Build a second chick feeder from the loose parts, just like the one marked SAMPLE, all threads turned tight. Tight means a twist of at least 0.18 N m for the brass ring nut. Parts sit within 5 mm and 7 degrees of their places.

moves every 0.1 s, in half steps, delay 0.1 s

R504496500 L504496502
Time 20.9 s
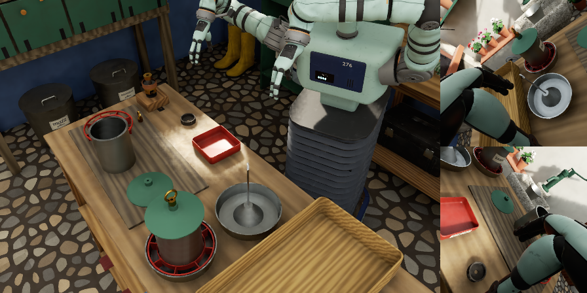C541 R476665559500600500449500414081t513490603i518589604m503590605e495657643 L534645477500600500551500586081t513510603i518411604m503411605e621598483

R504490502e502488502 L504488502
R504474504e506472508 L504474504e500484500
R504460504498500502500e506456510 L506460506498500502500e500472502
R506460502e502450508 L506460502e498468502
R504470500500500500500e498460502 L504472500500500500500e496476500
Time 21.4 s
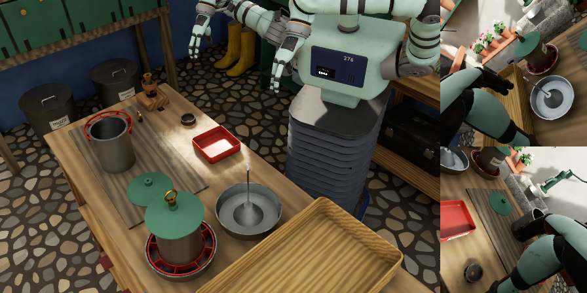C541 R476659559500600499449499414081t513490603i518589604m503590605e496652644 L535639477499600499551501586081t513510603i518411604m503411605e621595483

L500490496e492494496
R500498496502500500500 L498502494502500500500e494504494
R500498496
hold
hold
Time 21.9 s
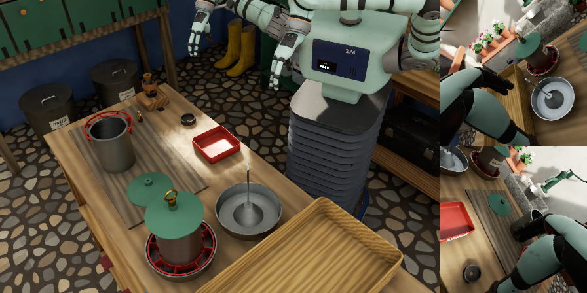C541 R476657559500600500449500414081t513490603i518589604m503590605e496646645 L534637476500600500551500586081t513510603i518411604m503411605e621592483

hold
B506504493
B517511479
B528518464
B538523451
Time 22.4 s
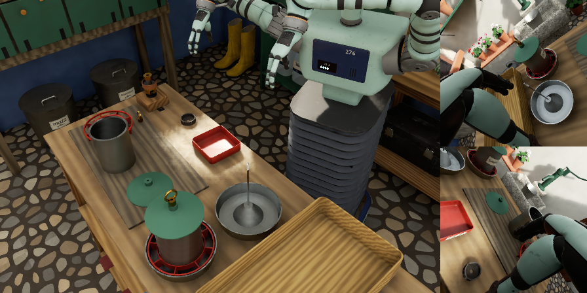C541 R476657561500600499445499416081t513490603i518589604m503590605e498646644 L531636476500600499555501584081t513510603i518411604m503411605e619592478

B546527443
B550529439
B549529439
B545527444
B537523453
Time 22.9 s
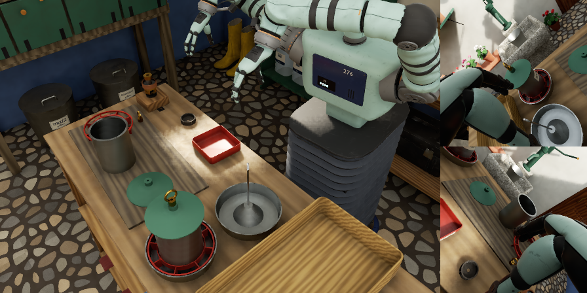C541 R475657557500600501428501430081t513490603i518589604m503590605e515646636 L509637462500600501572500570081t513510603i518411604m503411605e597592449

B527517466
B515509481
hold
hold
hold
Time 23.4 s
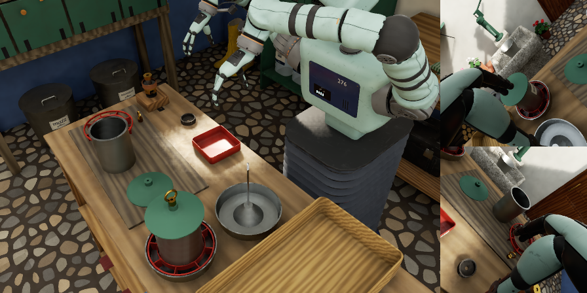C541 R475657557500600500422500437081t513490603i518589604m503590605e523646632 L501637459500600501578500563081t513510603i518411604m503411605e584591436

hold
hold
hold
hold
hold
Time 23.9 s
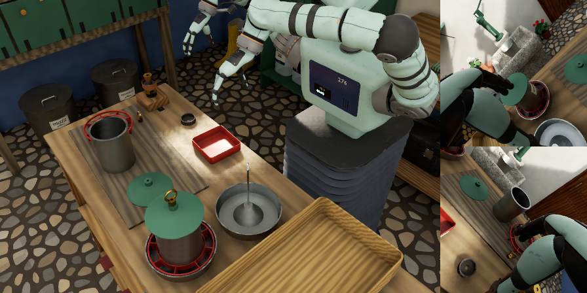C541 R475657557500600500423500437081t513490603i518589604m503590605e522646631 L500637459500600501577500563081t513510603i518411604m503411605e584592436

hold
hold
Lm500501500
Li498500500m500513500
Li497500500m500540488
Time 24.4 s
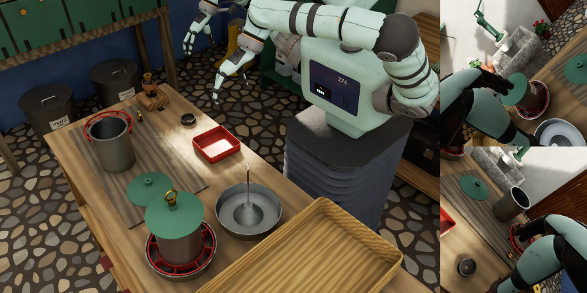C541 R475657558500600500423500437081t513490603i518589604m503590605e522646631 L501637460500600500578500563081t513510603i518411604m503411605e584592436

Li496500500m501547471
Li496500500m502538460
Li498500500m502518467
Li499500500
hold
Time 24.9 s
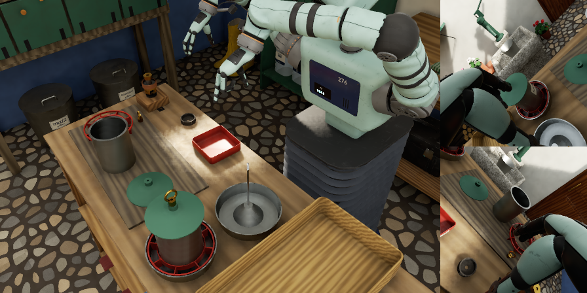C541 R475657558500600500423500437081t513490603i518589604m503590605e523646631 L501637460500600500578500563061t513510603i513412604m505462569e584592436

hold
hold
R500498498498500500500
R496500498496500498500
R490504494494502496500e488514496
R484508490492502494500e480524495
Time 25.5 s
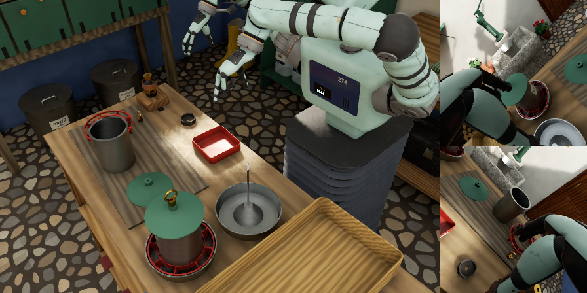C541 R474657557501600499423500437081t513490603i518589604m503590605e522646631 L501637460500600500578500563060t513510603i513411604m505464563e584592436

R478512489490502492500e478526493
R472514487488502490500e476526491
R469518481486504490500e472528487
R465522475486504490500e467528483
R461524471486502488500e461528477
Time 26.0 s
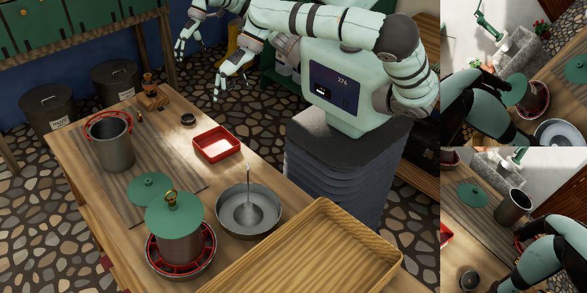C541 R467662553509599488421500439081t513490603i518589604m503590605e516653628 L501637460500600500578500563060t513510603i513411604m505464563e584592436

R457528465488502488500e455532473
R453532459490504488500e453528467 Le496500502
R451532453490504488500e451522463 Le498500502
R453534449492502488500e451520459 Le496502502
R452532447496504490500e449514453
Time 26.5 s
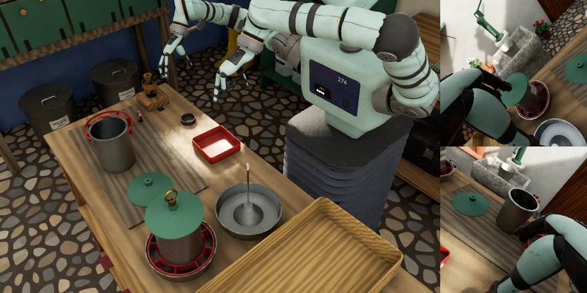C541 R454671543521595477420504441081t513490603i518589604m503590605e503659620 L501637460500600500578500563060t513510603i513411604m505464563e584592436

R450530447498504494500e451510451
R449530449502504496500e455500453
R449528451504506498500e455492449
R449522457506508500500e461486453
R447516464508510504500e467478457
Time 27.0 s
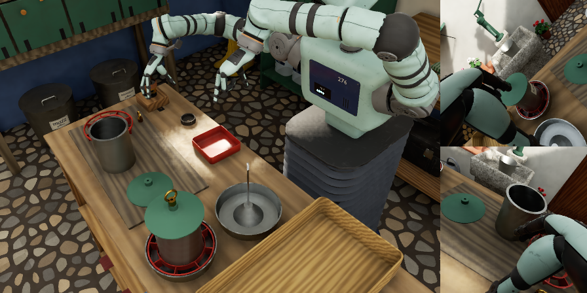C541 R439681529528593477418511443081t513490603i518589604m503590605e490659607 L501637460500600500578500563060t513510603i513411604m505464563e584591436

R445512474510512506500e471474459
R446502486512512508500e475470461
R446496496512514512500e477464461
R446490504512514514500e485464470
R446484514512514514500e487460472
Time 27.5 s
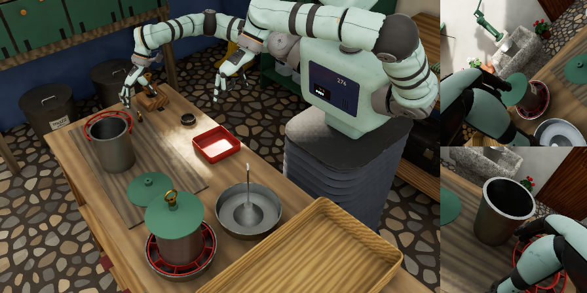C541 R423684523523596485412513454081t513490603i518589604m503590605e482651596 L501637460500600500577500563060t513510603i513411604m505464563e585591436

R447482522512516514500e489466476
R451472525512516514500e495464480 Le496498502
R457472531512516514500e497468482
R463470533510514514500e500472486
R467470531508512514500e502474490
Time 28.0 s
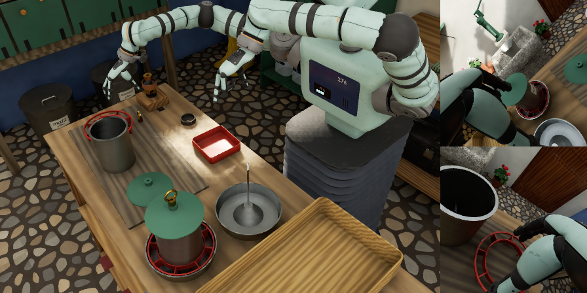C541 R409680528512599493406509466081t513490603i518589604m503590605e480641590 L501637460500600500578500563060t513510603i513411604m505464563e584591436

R473474531506512510500e500480490
R479474527506510508500e502480492
R487480520504506508500e500488494
R492486514502504506500e500494496
R498490508
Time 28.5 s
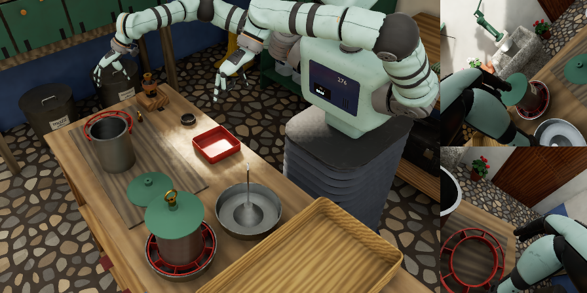C541 R400674537501600499403501477081t513490603i518589604m503590605e481635589 L501637460500600500578500563060t513510603i513411604m505464563e585591436

hold
hold
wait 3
R506494500
R506492498
hold
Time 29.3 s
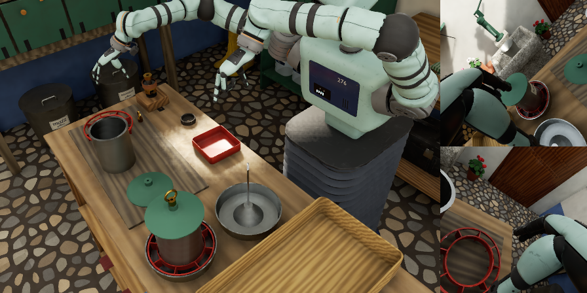C541 R399673538500600500402500478081t513490603i518589604m503590605e481634589 L501637460500600500578500563060t513510603i513411604m505464563e585592436

hold
R504496500
L504498500502500500500
L504504506510498500500
L506510512522496501500
L511514518536492501500e499514474
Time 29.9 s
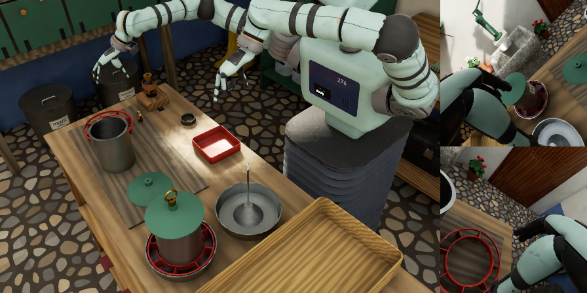C541 R400672538500600499402500478081t513490603i518589604m503590605e481634589 L501637461500600503577498564060t513510603i513411604m505464563e584592436

L513516526548488499500e503516468
L513514534562484498500e503526458
L515508538574478496500e507536448
L517496540586472492500e510542442
L519480537598464487500e516548438
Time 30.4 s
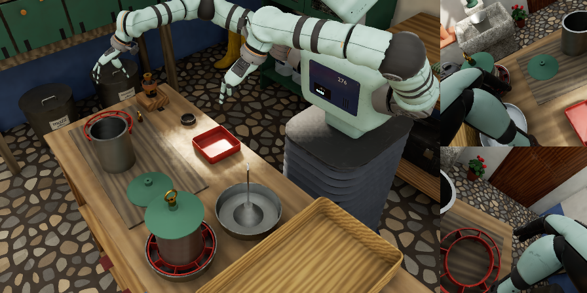C541 R400672538500600499402500478081t513490603i518589604m503590605e481634589 L503641469498590544570469565060t513511603i513411604m505464563e586598425

L519462529607456481500e522554433
L516442512615450475500e530560431
L512426488623446466500e538564433
L509418462629442456500e546570435
L504416430635442448500e552570440
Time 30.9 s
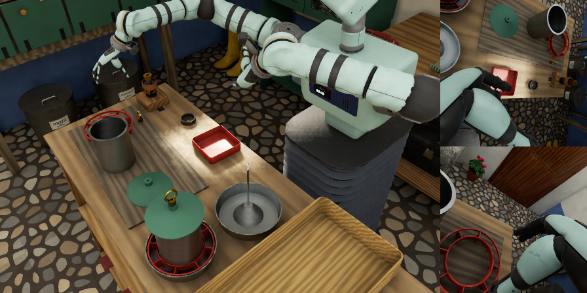C541 R400672538500600499402500478081t513490603i518589604m503590605e482634589 L506630478475516595538411525060t513511603i513411604m505464563e594612408

L503424398640444440500
L506442370644446434500
L512468350644450430500
L517496341646454430500
L528524343646458432500
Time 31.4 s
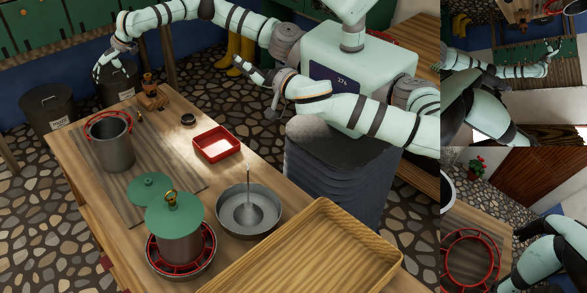C541 R400672538500600499402500478081t513490603i518589604m503590605e482634589 L504609445414454522503451413061t513511603i513411604m505464563e613629395

L538552355644462432500
L548572373640464436500
L559584396634462438500
L568592420628464442500
L572596446621464447500e566508516
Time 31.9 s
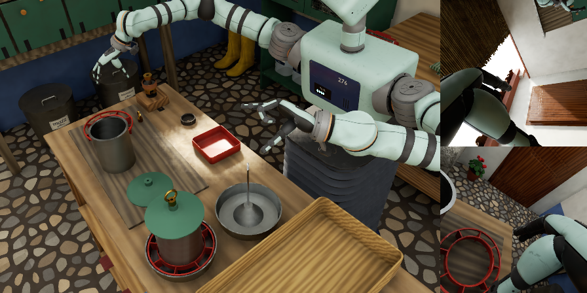C541 R400672538500600499402500478081t513490603i518589604m503590605e482634589 L513624409407523470538555426061t513511603i513411604m505464563e636638393

L575592468613464449500e557504518
L576586488603464451500e551490523
L572576502591466455500e543486523
L566566512579468458500e535484521
L561554520567470462500e527488517
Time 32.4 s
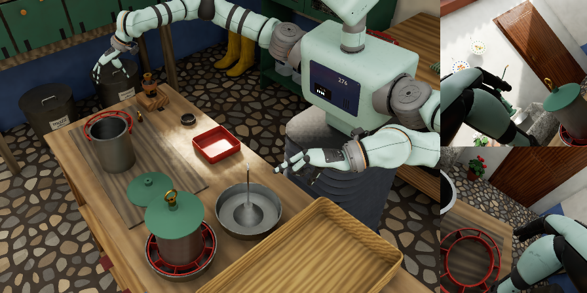C541 R400672538500600500402500478081t513490603i518589604m503590605e481634589 L534651399440580504579558518060t513511603i513411604m505464563e653637399

L555542522557474466500
L547534521545480471500
L537524519533484477500
L524514513524488483500
L516506510514494490500
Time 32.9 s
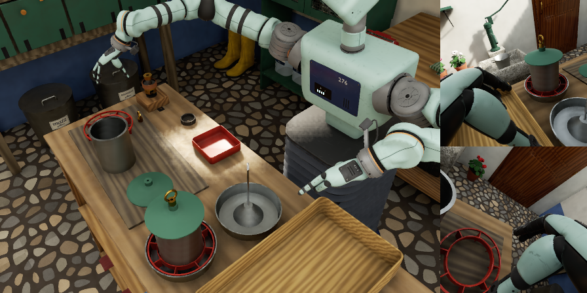C541 R400672538500600499402500478081t513490603i518589604m503590605e481634589 L549665406462583540580508560060t513511603i513411604m505464563e659632404

L508502504506498496500
hold
hold
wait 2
L504496502
L504494502
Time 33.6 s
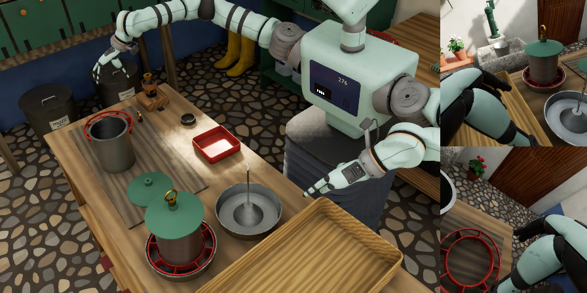C541 R400672538500600500402500478081t513490603i518589604m503590605e481634589 L551667407464582545578500563060t513511603i513411604m505464563e660632405

hold
hold
hold
R502512502t500505501i500495501m500495500 Lt500495501i500505501
R502528502t500510501i500490501m500489500 Lt500490501i500510501
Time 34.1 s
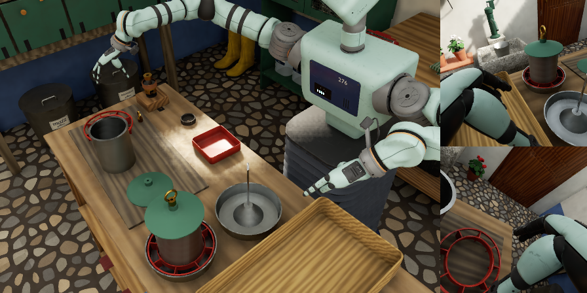C541 R400673538500600499402500478081t513490603i518589604m503590605e481634589 L551666407464582545578500563060t513510603i513411604m505464563e660632405

R504540502t500511501i500488501m500488500 Lt500488501i500511501
R504546502502500500500t500513500i500488500m500488500 Lt500487500i500512500
R504550502t500512500i500489500m500488500 Lt500488500i500513500
R504550502t500512500i500489500m500488500 Lt500488500i500512500
R504550502t500513500i500489500m500488500 Lt500494500i500506500
